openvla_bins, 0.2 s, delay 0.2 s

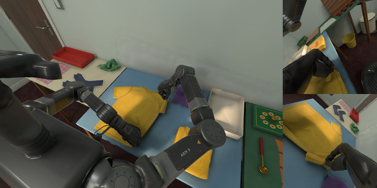R 144 21 822, 17 70 70, -87 -22 43, 0, tips 16 40 125, 22 50 126, 8 50 125, -12 47 122, -28 49 109. L -38 259 688, 16 70 70, -87 -23 43, 0, tips 16 -39 124, 22 -51 126, 7 -49 125, -12 -47 122, -28 -49 109. Base. Camera 725, -5 -67 -74

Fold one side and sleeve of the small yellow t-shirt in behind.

117 119 126 127 132 124 1 128 128 128 128 128 128 128 128 128 128 128 128 128 128 128 124 125 128 127 131 125 0 128 128 128 128 128 128 128 128 128 128 128 128 128 128 128 128 128 128
